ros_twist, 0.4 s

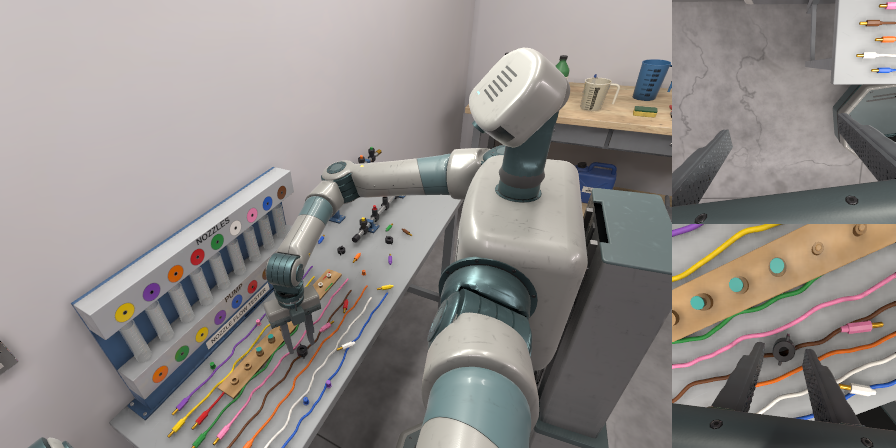R 495 74 39, 0 0 -100, -65 -76 0, 47. L 397 602 261, 0 0 -100, 0 -100 0, 128. Base. Camera 76 613 876, 38 -73 -57, -91 -40 -9

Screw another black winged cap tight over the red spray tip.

right_twist: {linear: {x: -0.001, y: 0.002, z: -0.029}, angular: {x: 0.00, y: 0.00, z: 0.00}}
right_gripper: {position: 0.047}
left_twist: {linear: {x: 0.000, y: 0.000, z: 0.000}, angular: {x: 0.00, y: 0.00, z: 0.00}}
left_gripper: {position: 0.128}
cmd_vel: {linear: {x: 0.000, y: 0.000}, angular: {z: 0.000}}
